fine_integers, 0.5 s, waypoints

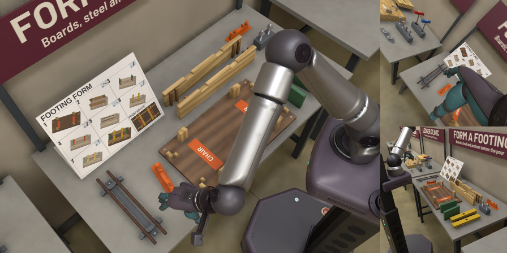R 424 394 1136, 0 0 -100, 100 0 0, 96, tips 15 -12 123, 23 106 124, 6 106 125, -10 40 70, -22 39 61. Base. Camera 243 688 2154, 24 -47 -85, -90 -44 -1
42384,39421,113637,22203,22223,-53,9600,1505,-1232,12298,2321,10552,12429,609,10630,12534,-1018,3958,6967,-2159,3886,6124,0,0,0

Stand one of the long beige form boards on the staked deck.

42477,39269,113655,22216,22233,-46,9600,1492,-1200,12307,2262,10562,12425,543,10631,12533,-1020,4053,6593,-2108,3872,6045,-161,-6552,-1635
